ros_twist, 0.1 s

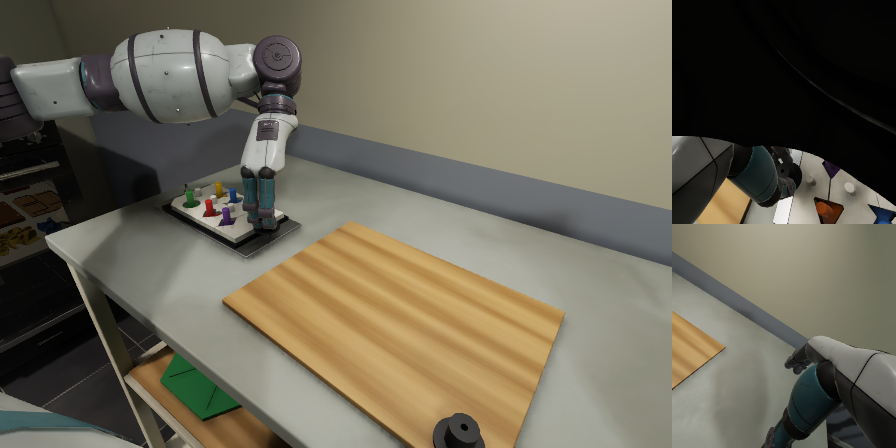R 383 -623 232, 1 0 -100, 94 -34 0, 119, tips 21 -14 152, 30 130 154, 6 130 155. L 670 -8 52, 0 0 -100, 95 31 0, 19, tips 22 -38 153, 34 -76 154, 9 -77 154. Camera 175 -281 362, 83 24 -51, 29 -96 3

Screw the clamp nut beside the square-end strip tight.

right_twist: {linear: {x: -0.001, y: 0.000, z: 0.000}, angular: {x: 0.00, y: 0.00, z: 0.00}}
right_gripper: {position: 0.119}
right_thumb: {thumb_x: 0.000, thumb_y: 0.000, thumb_z: 0.000}
right_index: {index_x: 0.000, index_y: 0.000, index_z: 0.000}
right_middle: {middle_x: 0.000, middle_y: 0.000, middle_z: 0.000}
left_twist: {linear: {x: 0.005, y: 0.005, z: -0.010}, angular: {x: 0.00, y: -0.01, z: 0.27}}
left_gripper: {position: 0.002}
left_thumb: {thumb_x: -0.010, thumb_y: 0.044, thumb_z: 0.027}
left_index: {index_x: -0.005, index_y: -0.011, index_z: 0.014}
left_middle: {middle_x: 0.001, middle_y: -0.014, middle_z: 0.016}
